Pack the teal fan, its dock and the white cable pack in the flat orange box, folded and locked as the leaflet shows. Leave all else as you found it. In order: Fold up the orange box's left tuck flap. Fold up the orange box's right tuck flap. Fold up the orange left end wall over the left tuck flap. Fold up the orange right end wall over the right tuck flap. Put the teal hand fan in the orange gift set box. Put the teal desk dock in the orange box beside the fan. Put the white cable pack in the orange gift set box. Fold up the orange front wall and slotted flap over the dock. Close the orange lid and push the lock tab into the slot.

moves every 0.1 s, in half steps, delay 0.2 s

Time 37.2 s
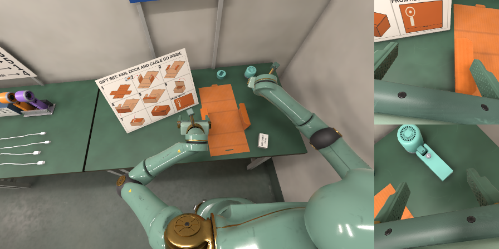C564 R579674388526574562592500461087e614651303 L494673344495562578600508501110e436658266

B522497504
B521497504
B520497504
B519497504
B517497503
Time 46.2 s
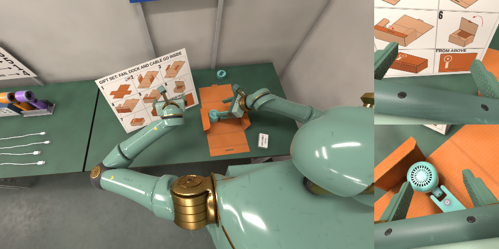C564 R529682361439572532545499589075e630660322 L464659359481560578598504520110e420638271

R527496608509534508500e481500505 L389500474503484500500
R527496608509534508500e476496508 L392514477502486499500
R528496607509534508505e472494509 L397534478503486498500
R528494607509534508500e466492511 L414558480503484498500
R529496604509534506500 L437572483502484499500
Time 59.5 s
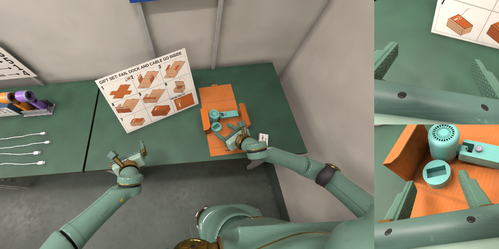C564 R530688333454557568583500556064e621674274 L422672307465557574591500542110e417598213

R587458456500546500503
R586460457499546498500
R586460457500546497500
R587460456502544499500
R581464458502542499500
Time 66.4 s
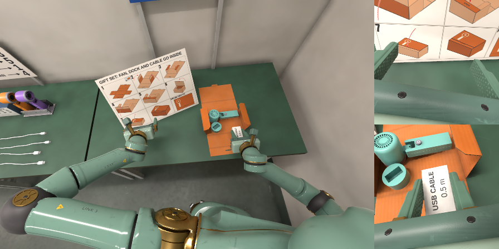C564 R547688330494557582600499508039e610679251 L435672339486557581599500517110e406598249

hold
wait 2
R497522530
R493542560
R492538572
R494524565
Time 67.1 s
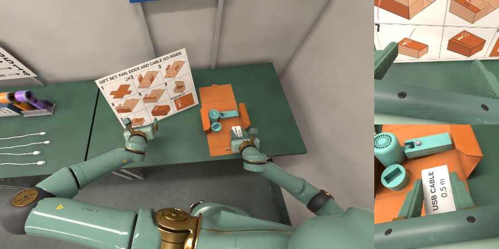C564 R547690333494557582600499508039e610679252 L435672338486557581599500517110e406598249

R496518548
R499516531501498502511
R499510516
hold
hold
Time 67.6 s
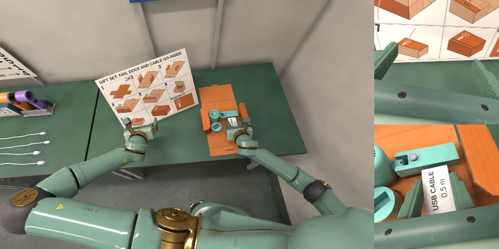C564 R545698348494557582600499508039e607673260 L435672339486557581599500517110e406598249

hold
hold
R502480476 L543506487489484486493
R502462450 L585514473479470469486
R504456442 L605516466472464463500
R502452443 L605516466472464463493
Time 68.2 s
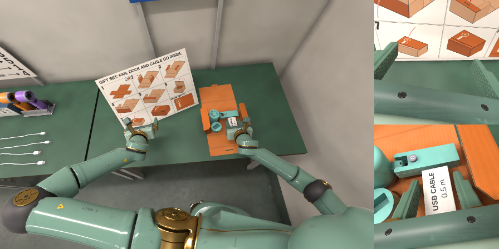C564 R545697347493557582600500509050e607673259 L438673338485560578598497521104e405600251

R492440446497494500500 L604516468472466463500
R480426455494488499500 L606516467472466463492
R475420481493486498500 L609514468472464463500
R477426513495486496500 L611514468472464463493
R482454552496486498500 L610514469472466463500
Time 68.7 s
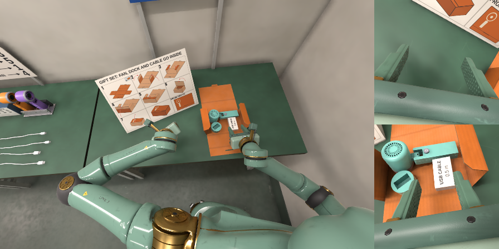C564 R544682332489558580599500513050e608677255 L466677329488582556580475555081e410630264

R491482580494486499500 L610512469473466465493
R495494592494486499500 L611512468473464465500
R496498594494484499500 L611512468472464463493
R497498595496484501500 L610510466471466462500
R497498595496486501503 L610510466471466462493
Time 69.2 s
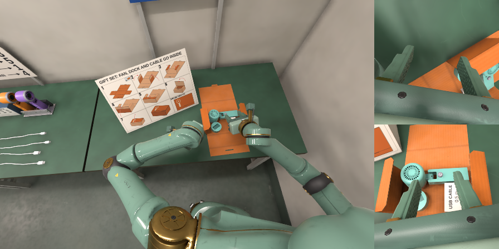C564 R540672347481563575597499526050e605666267 L496681321503595532547470583067e428648282

R499498594496486501500 L611510468472464463500e561542517
R498496587497486500500 L610508469474464462500e560548507
R500496553 L604506471475466464500e556548498
L592504475477470467500e550544492
L556502485487482480500
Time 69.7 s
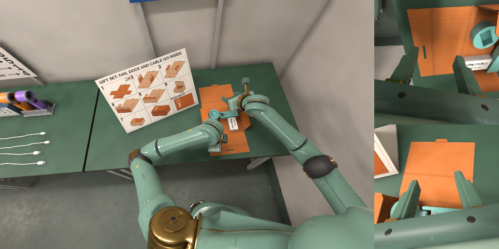C564 R538672372471567568592500539053e599648279 L526684313529595513508484598053e445658289

L520502493
L502500499500498497500
R500500500
hold
R502498499 L502500499
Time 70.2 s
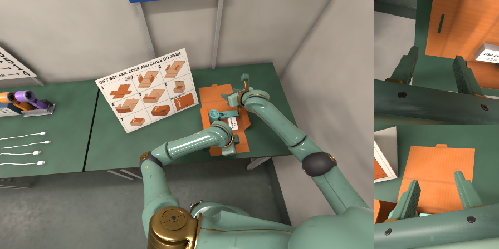C564 R538672374470567568592500540053e598647279 L539685310541591508492495600053e452664288

R506498498 L503500498500502500500 B501501502
R511500494 L506498495 B502501504
R515500493500502500500 L511498494500502500500 B502501506
R520500493500504500500 L514500492500504500500 B503501508
R523498490500504500500 L514498489500504500500 B504502509
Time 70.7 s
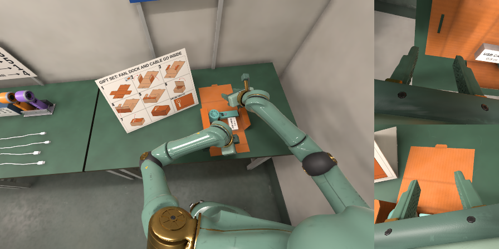C564 R538672374470567568591500540053e599648280 L538685310542591508492495600053e452664288

R527500489500504500500 L517498489500504500500 B504502510
R530500487500504500500 L520498487500504500500 B505502512
R533498485500506500500 L523500485500506500500 B506502514
R536500485500506500500 L525500486500506500500 B506503515
R541500484499506498500 L526498485500506500500 B506503516
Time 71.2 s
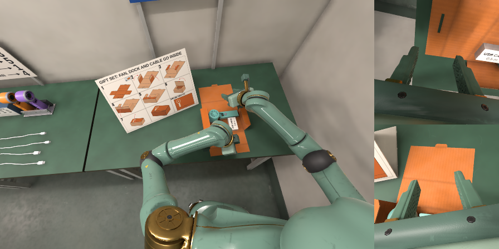C564 R539672374470566569592500540053e602651283 L539685310541591508492495600053e452665289

R544500482497508500500 L528498481502508499500 B507503517
R548500481498508501500e534520482 L531498479502508499500e530510503 B508503519
R550500480500508500500e535522481 L533500480500508500500e532510503 B508504520
R551500478500508500500 L534500479500508500500 B508504520
R553498477500508500500 L536498478500508500500 B509504521
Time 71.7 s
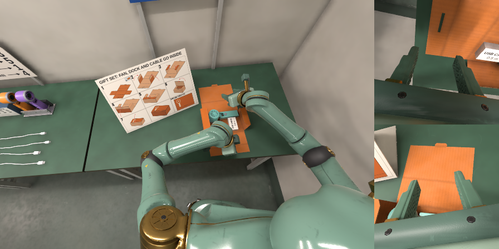C564 R539672374470567568592500540053e605655288 L539685310542590508492494600053e453666290

R557500476500508500500 L537498477500508500500 B509504523
R559500478499510498500 L537498477500510500500 B509504523
R559500475499510498500 L538498474500510500500 B510505523
R561500474500510500500 L539498475499510498500 B510505524
R562502476500510500500e545516473 L539500475499510498500e537508502 B510504525
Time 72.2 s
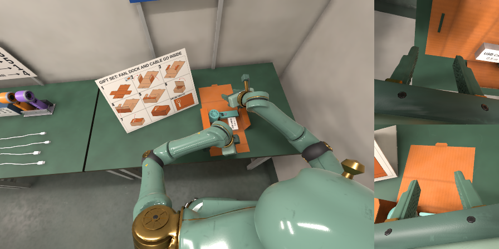C564 R539672374470567568592500540053e609659294 L539685310541591508492495600053e453667291

R562498476500510500500e542514473 L541498474500510500500e540508503 B510504525
R562498476500510500500 L542498473500510500500 B510505524
R562500476499510498500 L541498474500510500500 B510505524
R561500474499510498500 L539498475502510499500 B510505525
R562500476498510501500 L541498474502510499500 B510504525
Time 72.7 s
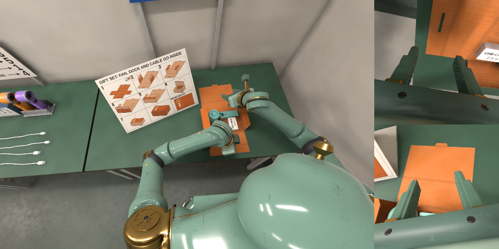C564 R539672374470566569592500540053e611663300 L539685310542591508493495600053e453668291

R562500476498510501500 L539498475500508500500 B510504524
R560500477500508500500 L539498475500508500500 B509505523
R557500476499508498500e544502472 L537498477500510500500 B509505522
R555498476499510498500 L536498475500510500500 B509504522
R554500479500510500500 L536498478500508500500e534506499 B509504522
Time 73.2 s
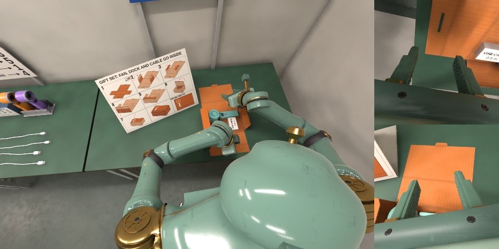C564 R539672374470567568592500540053e615663305 L539685310542591508492495600053e453668291

R553500480500508500500 L534500479500508500500 B508504521
R550500480500508500500 L531500481500508500500 B508503519
R545500480500508500500 L529498483502508499500 B508503518
R543500485500506500500 L529498483500506500500 B507503517
R539500485499506498500 L525498483500506500500 B506503516
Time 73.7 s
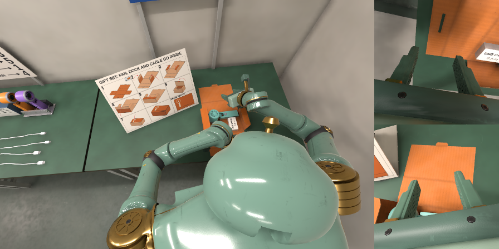C564 R538672373470567568592500540053e617662310 L538685310541591508492495600053e454668290

R538498484499506498500 L525498483500506500500 B506503515
R533498485500506500500 L522500486500506500500 B505503513
R529500488500504500500 L519500488 B505502512
R526500488500504500500 L516498488500504500500 B504502511
R524500492500504500500 L516498491 B504501509
